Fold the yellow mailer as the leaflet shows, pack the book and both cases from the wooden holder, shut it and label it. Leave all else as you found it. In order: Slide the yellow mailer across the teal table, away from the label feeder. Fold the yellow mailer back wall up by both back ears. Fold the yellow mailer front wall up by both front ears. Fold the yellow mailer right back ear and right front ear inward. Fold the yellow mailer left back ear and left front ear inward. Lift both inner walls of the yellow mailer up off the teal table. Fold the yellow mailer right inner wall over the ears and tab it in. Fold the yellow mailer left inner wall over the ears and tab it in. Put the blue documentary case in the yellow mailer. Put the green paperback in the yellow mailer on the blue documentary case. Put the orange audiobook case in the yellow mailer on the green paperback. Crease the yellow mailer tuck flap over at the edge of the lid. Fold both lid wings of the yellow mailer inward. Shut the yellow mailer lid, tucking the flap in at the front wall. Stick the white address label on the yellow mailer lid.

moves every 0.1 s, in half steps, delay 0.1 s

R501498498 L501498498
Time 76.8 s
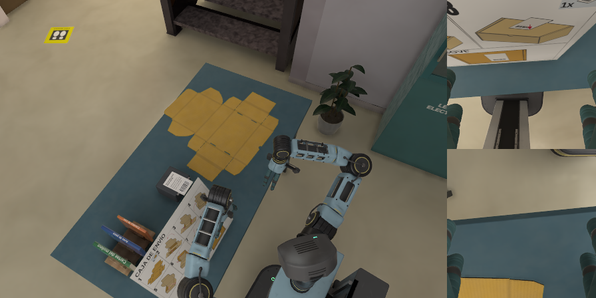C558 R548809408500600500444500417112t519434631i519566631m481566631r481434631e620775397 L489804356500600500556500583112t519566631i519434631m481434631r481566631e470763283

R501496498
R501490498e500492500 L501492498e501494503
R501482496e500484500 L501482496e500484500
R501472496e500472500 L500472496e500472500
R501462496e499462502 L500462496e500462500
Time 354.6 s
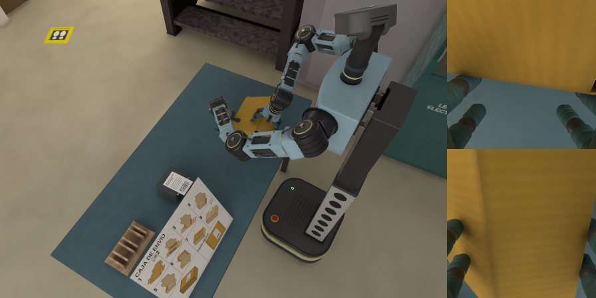C558 R540807476473595514585530457102t518441631i519559631m481559631r481441631e587732533 L494824490514595528458531415070t518544631i519457631m481457631r481542631e509748405

R505494498496500490500t500496500i500499501m500498502r500496500
R508490497490500481500t500496500i500501501m500500502r500496500 Lt501499500
R511484494488502476500i500503501m500501501r500497500 Li500498501
R511482494486502471500t500497500i500505501m500503501r500497500
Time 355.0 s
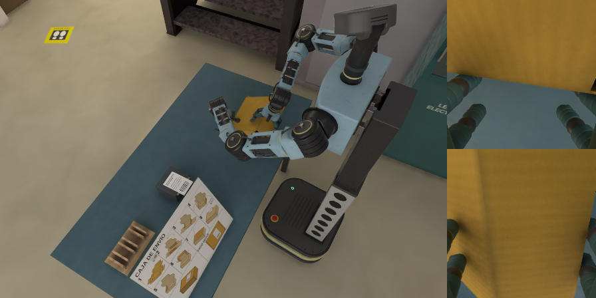C558 R541805475482598510588521456109t518436631i519561632m481561632r481436631e587731534 L494824490514595528458531415070t519543632i519457631m481457631r481542631e509748405

R511478494484502470500i500505500m500503500
R509480495484500470500i500504500m500503500 Li500499500
R506480496487500473500i500502499 Lt500499499i500501499
R503486497490500481500
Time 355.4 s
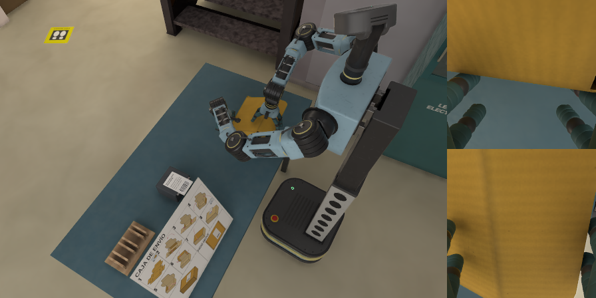C558 R543802474498600502589503455112t518434631i519566632m481565632r481434631e587730534 L494824490514595528458531415071t519543631i519456631m481457631r481542631e509748405

Ri500500499m500501499 Lt499500499
R503496499
hold
hold
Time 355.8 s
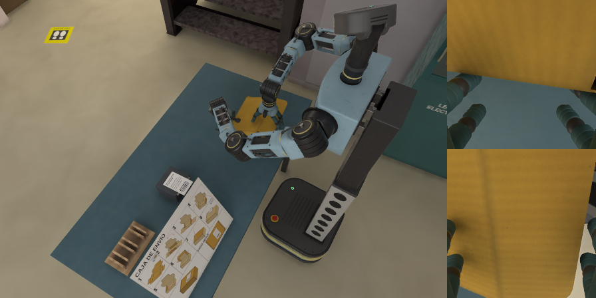C558 R543801474503600500589498455112t518434631i519566631m481566631r481434631e586730534 L494824490514595528458531415069t518543630i519457631m481457631r481542631e509748405

Lt500500501
R500498500499500497500
R497496501494500489500
R495492502490498481500
R494492504489498478500
R494492504490498481500
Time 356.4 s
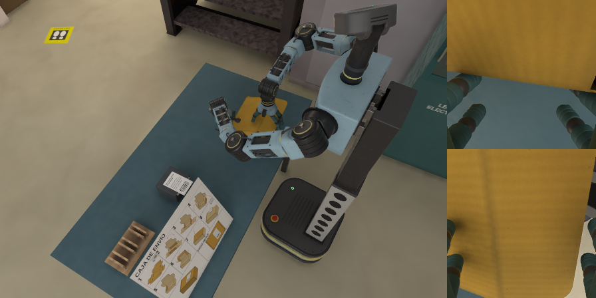C558 R543801475509600496589490455112t518434631i519566631m481566631r481434631e586730533 L494824490514595528458531415070t518543631i519457631m481457631r481542631e509748405

R491494505493500486500
R491496505
R491500505
R492502503502500501500t500501500i500499500m500499500
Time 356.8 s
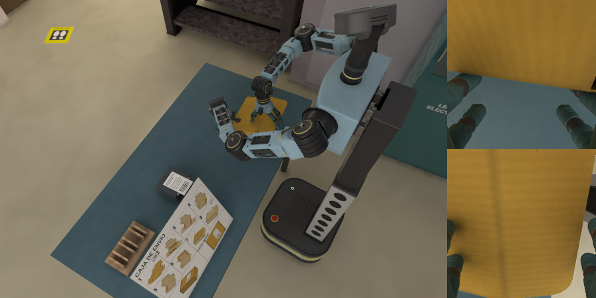C558 R541800475517598492588482456112t518434631i519566631m481566631r481434631e585730533 L494824490514595528458531415070t518543631i519457631m481457631r481542631e509748405

R497504501504500506500e497492501
R500504500506500513500t500502500i500497501m500497501r500504501
R500504500508500518500t500501500i500498500m500498500r500501500
R497506501511500522500t500502500i500496501m500496501r500503501
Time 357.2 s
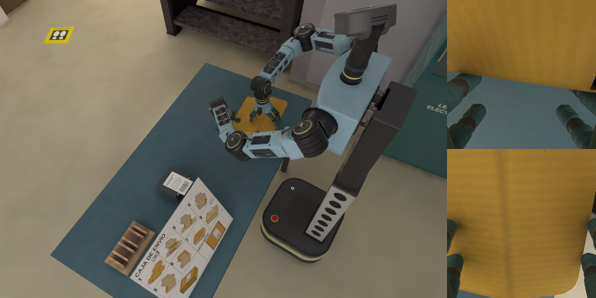C558 R540801476513599494589486456112t518436631i519566631m481566631r481436631e585729533 L494824490514595528458531415069t518543631i519457631m481457631r481542631e509748405

R497508503512500524500t500506502i500489504m500489504r500509503
R495508502512500524500i500489504m500489504
R495508502512500524500t500505501i500488503m500488503r500508502 Lt500501499
R493508501511500522500
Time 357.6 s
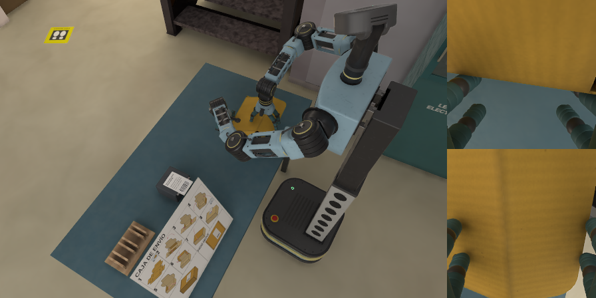C558 R540802476501600500590499456106t518441633i519563632m481563632r481442633e586729534 L494824490514595528458531415069t518543631i519457631m481457631r481542631e509748405

R495506502508500516500m500491502r500504500
Rt500501500m500491502r500504500 Lt501500500i500499501
Ri500492502
hold
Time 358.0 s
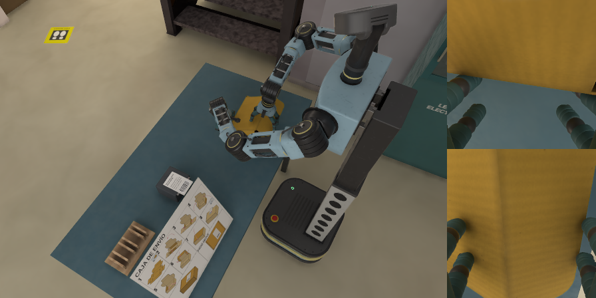C558 R539803477492600505589509456102t518443633i519561632m481562632r481445633e586729534 L494824490514595528458531415069t519543631i519458631m481457631r481542631e509748405

hold
R495500502
R491502505501500503500
R489504506504500510500
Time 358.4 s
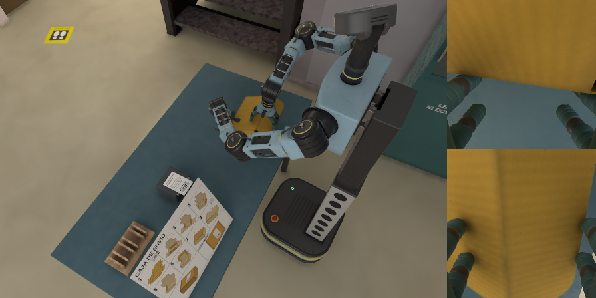C558 R538803477492600505589509456102t518443633i519561632m481562632r481445633e586729534 L494824490514595528458531415070t519543631i519457632m481457631r481542631e509748405

R487508506508500516500t500502500i500491502m500490502r500504501
R487512506511500522500
R484512507513500522500i500490502
R483512510511500522500t500501500m500490502r500501500 Li500498499
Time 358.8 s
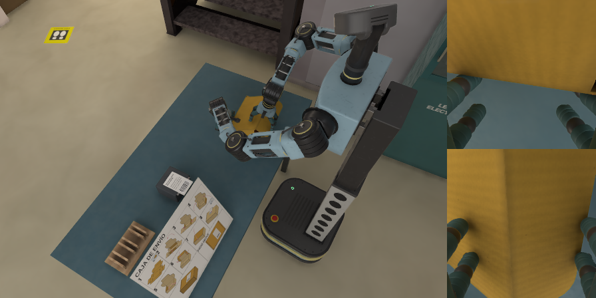C558 R536804478482598509588520457099t518445633i519560632m481560632r481450634e586729534 L494824490514595528458531415070t519543631i519457632m481457631r481542631e509748405

R480512511510500519500t500501500
R478512511508500516500i500491501 Lt500500501
R478512513507500514500t500501500
R478512513507500514500
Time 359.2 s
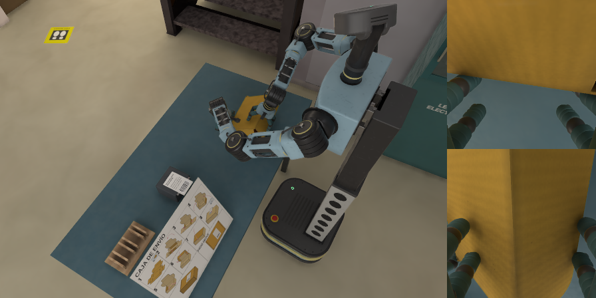C558 R533806479473595514586530458094t518446633i519556632m481557633r481451634e586730534 L494824490514595528458531415070t519543632i519457631m481457631r481542631e509748405

R478512511506500511500
R478510511t500501500i500494501m500493501r500501500
R481508510m500494500r500501499
R484508508 Lt499500499
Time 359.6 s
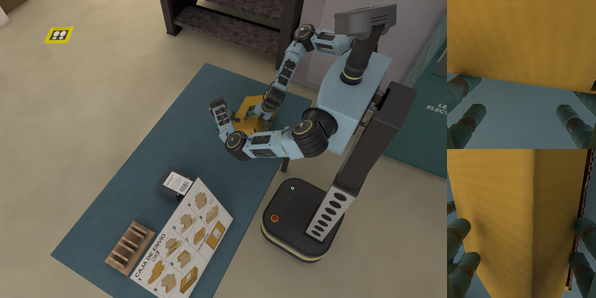C558 R529808481469594516584535459090t518447633i519553633m481553633r481451634e586731533 L494824490514595528458531415070t519543632i519457631m481457631r481542631e509748405

R486506507500502500500t500501499i500495500m500495500r500501499 Li500499500
R490504504t500502499i500495500m500495500r500502499
Rt500502500i500495500m500494500r500502500
Rt500503500i500494500m500493500r500503500
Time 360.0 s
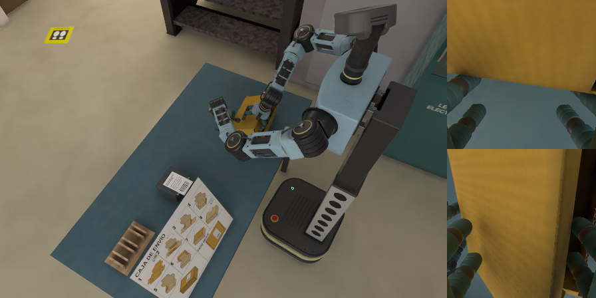C558 R527808482469594516584535459085t518449632i519551633m481551632r481453633e585731532 L494824490514595528458531415070t518543631i519457631m481457631r481542631e509748405

Rt500504500i500493500m500493500r500503500 Lt501500500i500499501
Rr500503500
Rt500503500i500494500m500493500r500504500
Rt500504500i500493500m500493500r500504499
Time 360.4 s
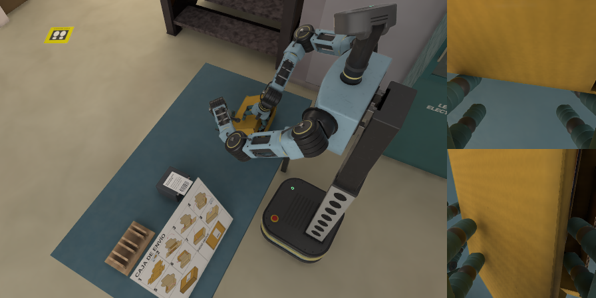C558 R527808482469594516584535459078t518453632i519547632m481547632r481456633e585731532 L494824490514595528458531415070t519543631i519457632m481457631r481542631e509748405

Rm500493500r500504499
Rt500497499i500503499m500502499r500494499
Rm500504499r500493499
Ri500505499m500504499r500493499 Li500499499
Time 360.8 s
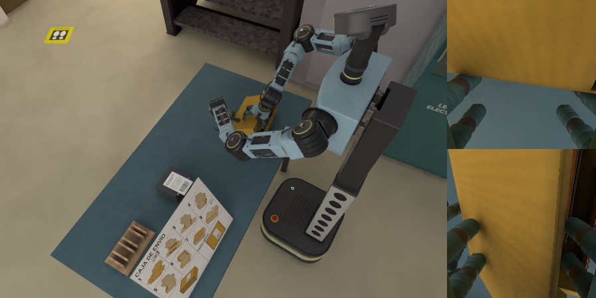C558 R527808482469594516584535459079t518453631i519548631m481548631r481454632e585731532 L494824490514595528458531415070t519543631i519457632m481457631r481542631e509748405

Rt500499500m500501500r500498500
R503504499500498500500t500506500i500491500m500489500r500509500
R505508498t500514500i500478500m500478500r500521499
R507512499t500519499i500469498m500468498r500530497
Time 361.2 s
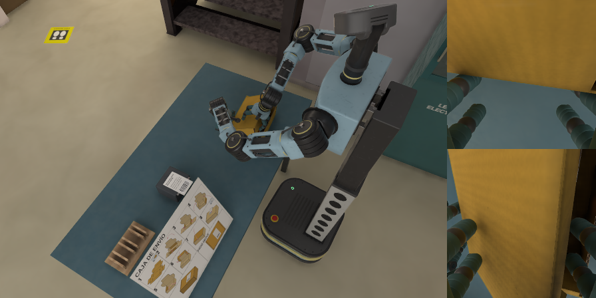C558 R527809482469594516584535459077t518455631i519548631m481548631r481456632e585731532 L494824490514595528458531415070t519543631i519457631m481457631r481542631e509748405

R508514497t500517499i500472497m500471497r500528496
R510516496499500497500t500505500i500491499m500490499r500513499
R510516496497500492500t500496500i500504500m500503500r500501500 Li500501500
R510518496494500487500t500497501i500506501r500499501
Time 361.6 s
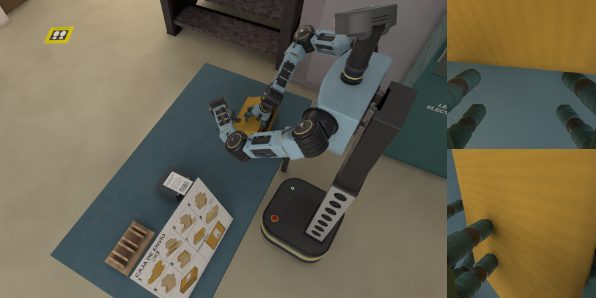C558 R528810482468593516584536459046t518467631i519528631m481529631r481468630e585732532 L495824490514595528458531415070t519543631i519456631m481457631r481542631e509748405

R510516497492500484500t500501500i500502500m500502500r500500501
R508512497490500481500t500499500i500501500m500501500r500499500
R508508497490500481500t500499500r500499500
R510506496490500481500t500497500i500502500m500502500r500497500
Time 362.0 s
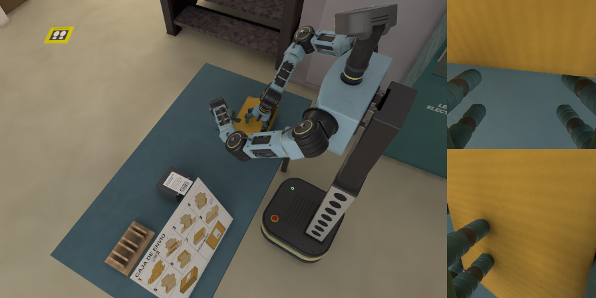C558 R530812481475596513586528458054t518464631i519534632m481535631r481465630e585732532 L495824490514595528458531415070t519543631i519457631m481457631r481542631e509748405

R510506496490500481500t500495500i500506499m500506499r500495500
R511506494492500482500t500484500i500518499m500517499r500484501
R510508496492500482500t500491500i500510499m500509499r500492501
R510508496492500482500t500484499i500517498m500516498r500484500
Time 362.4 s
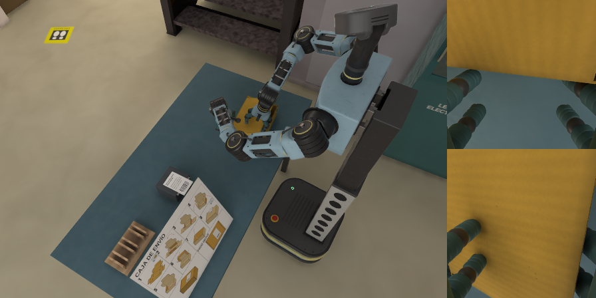C558 R531812480483598509588519457081t518451631i519548631m481548631r481452631e585732532 L495824490514595528458531415070t519543631i519457631m481457631r481542631e509748405

R510508496492500484500t500488499i500512498r500489499
R510510496492500482500i500508499m500509499r500488499
R509512495492500482500t500501501i500500501m500501501r500489499
R508514497492500482500t500505501i500497501m500498501 Li500500501
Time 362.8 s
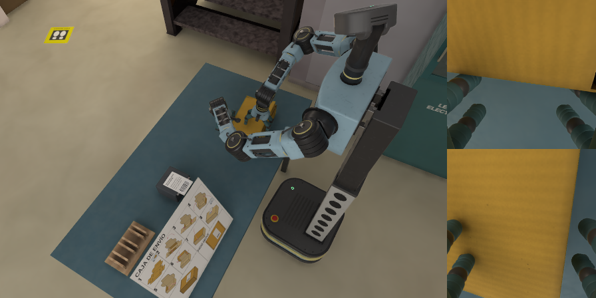C558 R533814480492600505590509457101t518441630i519557630m481558630r481444631e584733531 L494824490514595528458531415070t519543631i519457631m481457631r481542631e509748405

R505516498493500486500m500496501
R503518499496500490500t500504501i500494501m500493501r500502500
R503516499t500511502i500483502m500483502r500517502
R503514499t500518502i500473501m500474501r500528502
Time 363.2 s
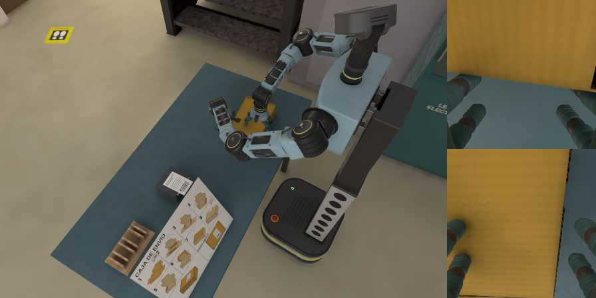C558 R533816480499600502590502457088t518446631i519550632m481550631r481444631e584734530 L494824490514595528458531415070t519543631i519457632m481457631r481542631e509748405

Rt500515501i500481501m500481501r500523501
R503512499t500505500i500492500m500492500r500512501
Rt500496500i500501500m500500499r500502500 Li500500499
Rm500501500
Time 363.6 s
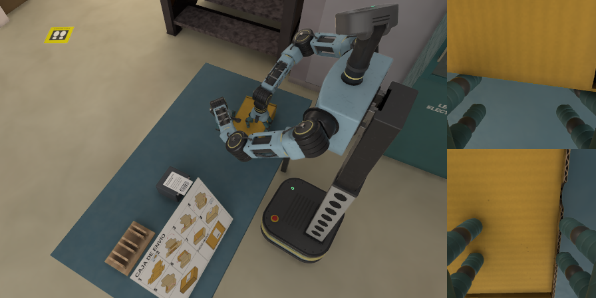C558 R534816479498600502590503457069t518457632i519542632m481543632r481454632e584734530 L495824490514595528458531415070t519543631i519457632m481457631r481542631e510748405

R499512502499500497500t500493500i500503500m500502500r500498500
Rt500499499i500497499m500496499r500504499
Ri500497499m500497499r500503499
R502504501t500498499i500498499m500498499r500501499 L498494499t500489500i500511500m500511500r500489500
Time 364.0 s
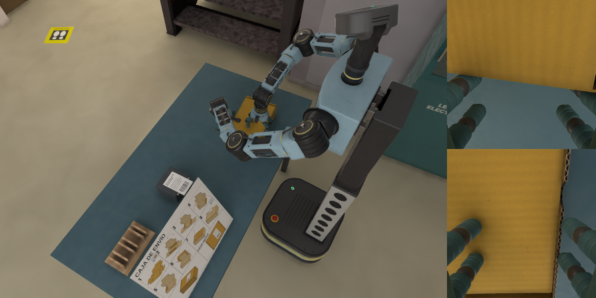C558 R533816479498600502590503456070t518457631i519543632m481544631r481455631e584734530 L495824490514595528458531415070t519543631i519457631m481457631r481542631e510748406

R504488500i500499500m500499500 L494486498t500487500i500513500m500512500r500488500
R507466499t500497500 L488468493t500488500m500512500r500488500
R509440495t500495500i500505500m500504500r500496500e498468514 L483446483t500488500i500512500m500512500r500488500
R508426501t500508500i500488499m500488500r500512500 L483430467502496501500t500490500i500512500m500512500r500489500
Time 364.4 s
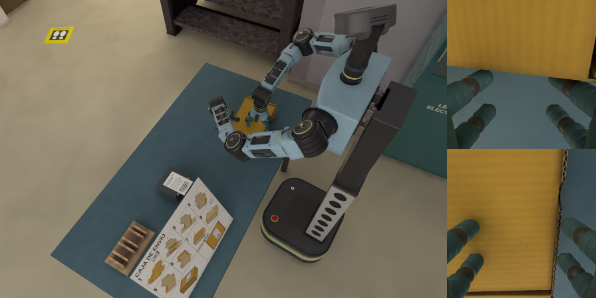C558 R534813479499600501590502456073t518454631i519543632m481543631r481454631e584733531 L493820490514595528458531415042t519528631i519470631m481470631r481530631e508747403

R503426514500502500500t500504500i500497499m500496500r500504500 L482426448506492502500t500490497i500517496m500517496r500484496
R489436539500504500500t500505500i500496500m500495500r500505500 L481440434509484506500t500497500i500503500m500503500r500497500
R471452572500508500500t500505500i500495500m500495500r500505500 L482464426514474508500t500494499i500509498m500510498r500491498
R455466601500510500500i500495500 L483486424519466507500t500485495i500520492m500521491r500479492e492494387
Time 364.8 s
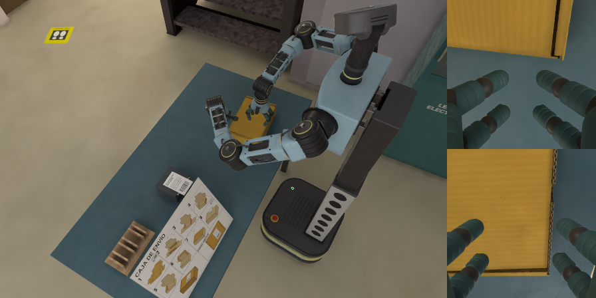C558 R533803483498600501589502455063t518459631i519538631m481538631r481460631e585728534 L490811482510594531462533414024t519520630i519481630m481481630r481519630e504745394

R448472619500510500500t500505500i500495500m500495500r500505500 L485498425522460509500t500498500i500504500m500505499r500496500
R445476625502510501500t500505500i500495500m500495500r500505500 L487502426524460510500t500506503i500492503m500491503r500508503
R445476625502512501500t500505500i500495500m500495500r500505500 L489504425524460510500t500510504i500487505m500486505
R445476625502512501500t500505500i500495500m500495500r500505500 L488504424524460510500
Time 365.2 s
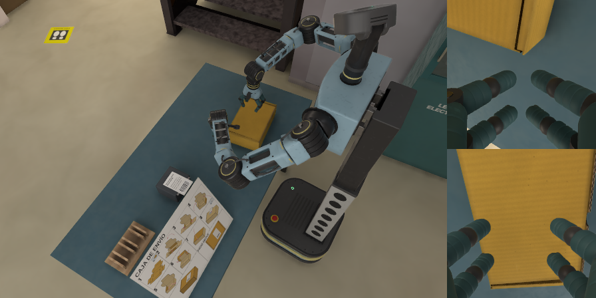C558 R523798504499600501586502450049t518467631i519532631m481531631r481466631e589723538 L486810469495589545481543412020t519519631i519483630m481483630r481517630e504744371

R446476623502512501500t500505500i500495500m500495500r500505500 L487506426524458510500
R450476618501510503500t500505500i500495500m500494500r500505500e488482497 L487506426524458510500
R456480603503510503500t500505500i500495500m500494500r500505500e488488493 L486506428523458512500
R467484577t500505500i500495500m500494500r500505500e484490491 L487506426523460512500
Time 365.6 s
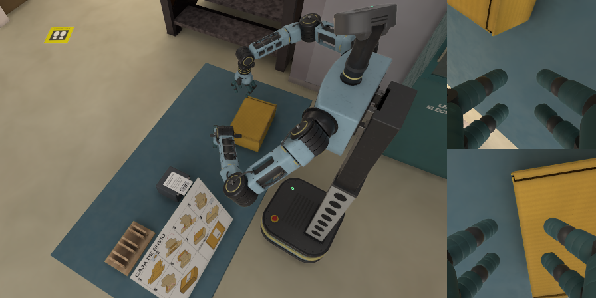C558 R515794523499600501583502444037t518473631i519526631m481525631r481472631e588721538 L483811457479582553499554416025t519521631i519480631m481480631r481521631e509743356

R482490545t500505500i500494500m500494500r500505500 L487504426525460512500
Rt500505500i500495500m500494500r500505500 L489506426525458512500
R500498506t500505500i500495500m500494500r500505500 L489506426525458512500
Rt500505500i500495500m500494500r500505500 L488506428523458512500
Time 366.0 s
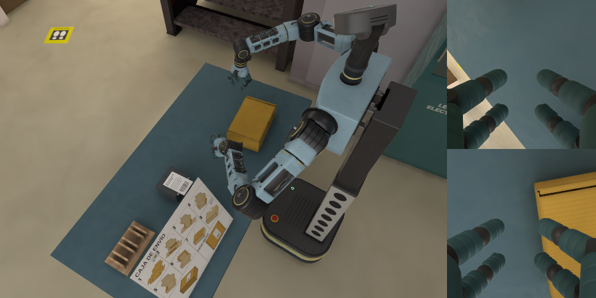C558 R512793528498600502582503443025t518479631i519520631m481518631r481477631e587721538 L481812445461573556513565425025t519521631i519480631m481479631r481521631e517742345

Rt500505500i500495500m500494500r500505500 L487504430523458512500
Rt500505500i500495500m500494500r500505500 L485504429523458512500
Rt500505500i500495500m500494500r500505500 L485504429525458512500
Rt500506500i500495500m500494500r500505500 L486506428525458512500
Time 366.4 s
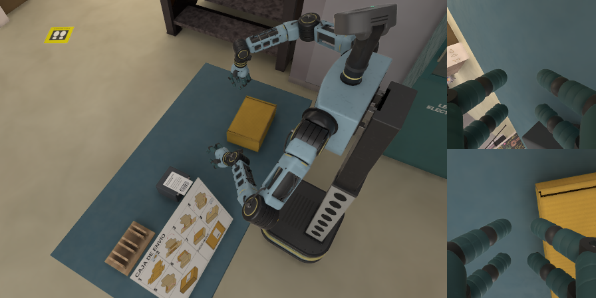C558 R512793529498600502582503443013t518485631i519515631m481512631r481483631e587721538 L478812434444563554525575439025t519521631i519480631m481479631r481521631e525742338

Rt500506500i500495500m500494500r500505500 L486506428525458512500
Rt500506500i500495500m500494500r500505500 L486506428523458512500e554516479
Rt500506500i500495500r500505500 L486504428523458512500e552518484
Rt500505500i500495500r500505500 L487504430523458512500e552520489
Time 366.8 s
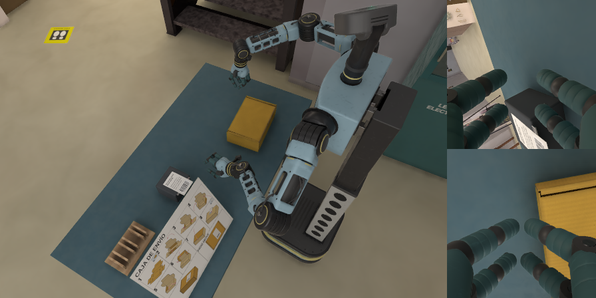C558 R512793529498600503582503443000t518492631i519509631m481505632r481489631e587721538 L475813422429552547532584457025t519521631i519480631m481479631r481521631e534745333

Ri500495500r500505500 L485506429525456512500e552524493
Rr500506500 L485506429525456512500
Rt500505498i500493497m500494497r500506498 L485506429525456512500
Rt500505498i500494497m500495497r500504498 L488504433521460513500
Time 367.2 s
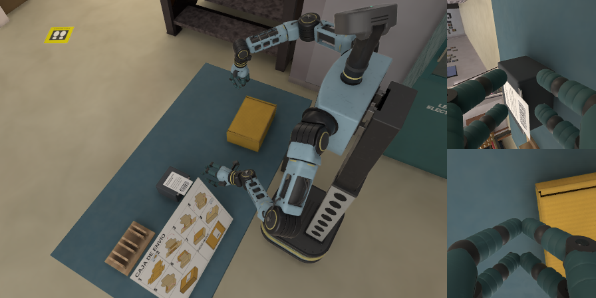C558 R512793529498600503582503443000t518494632i519507632m481505632r481492632e587720537 L472814410416541535535591477025t519521631i519480631m481479631r481521631e542748332

Ri500495498m500495498 L489504442520464510500
Ri500494498m500495498r500504498 L494502457514474508500
Ri500494497m500495498r500505498 L495500474509484506500
Ri500494497
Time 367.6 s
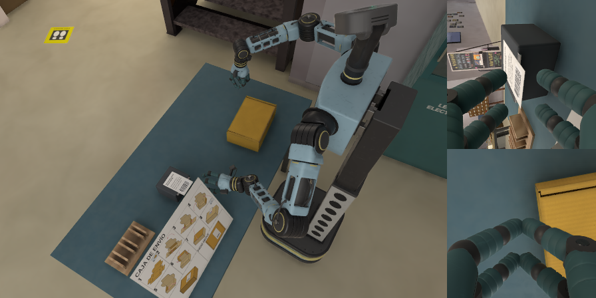C558 R512793529498600503582503443000t518495632i519507632m481505631r481492631e587720537 L470814402409535525533594491025t519521631i519480631m481479631r481521631e547751333

hold
L503500499
Rt500503498
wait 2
Rm500495497
R504498501
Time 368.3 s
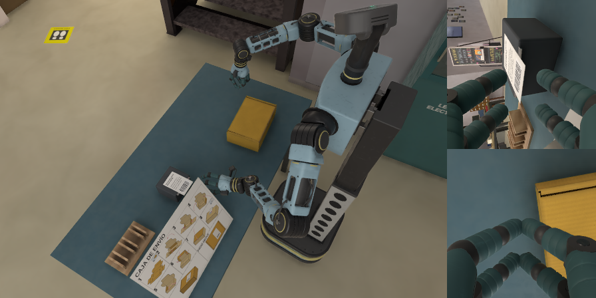C558 R512793529498600503582503443000t518494631i519507631m481505631r481492631e587720537 L470815401409534524533594492025t519521631i519480631m481479631r481521631e547751333

hold
hold
Ri500495498
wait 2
Rr500504498 L478506500
Rt500502499i500496498m500496498 L455514499500498500500t500499500i500501500r500499500
L435520500t500496498i500506498m500506498r500494498
Rt500502498r500504498 L432522498t500497500i500502500m500503500r500497500
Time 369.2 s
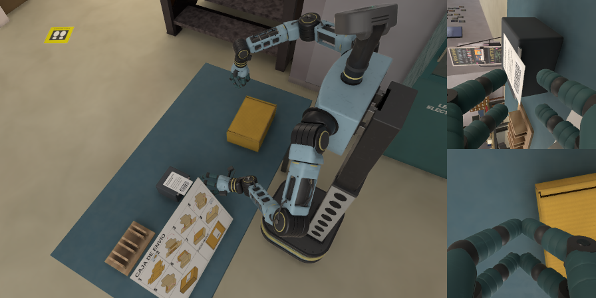C558 R512793529498600503582503443000t518494631i519507631m481505631r481492631e587720538 L466816401409534523533594492024t519520631i519480631m481479631r481521631e546753335

L432522496t500496499i500506499m500506499r500494499
Ri500496498 L439520497t500493498i500510497m500510497r500490497
L452514500t500501501i500499501m500499501r500501501
L466508504t500503501i500496501r500504501
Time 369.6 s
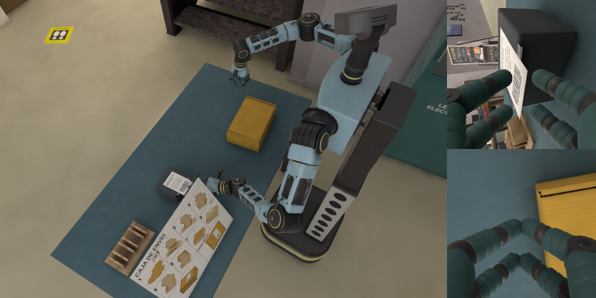C558 R512793529498600503582503443000t518494630i519506631m481505631r481492631e587720538 L456819401409534523533594492013t519515630i519486630m481486630r481514630e543756339

hold
hold
Rm500496498 L499498502
Ri500497498r500503498 Lt500495500i500504500m500505500r500495500
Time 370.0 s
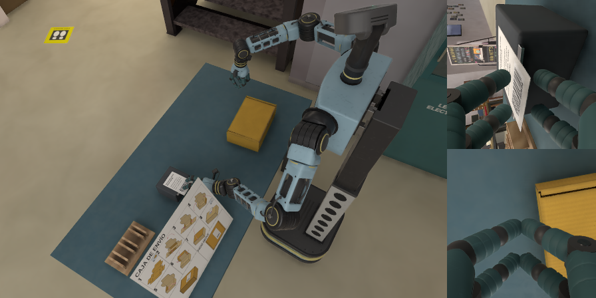C558 R512793529498600503582503443000t518494630i519506631m481505631r481492631e587720538 L451821402409534523533594492020t519518631i519482631m481483631r481518631e542757341

Lr500495500
Lt500495500i500504500m500506500
Lt500495500i500504500m500506500r500495500
Lt500495500i500504500m500505500r500495500
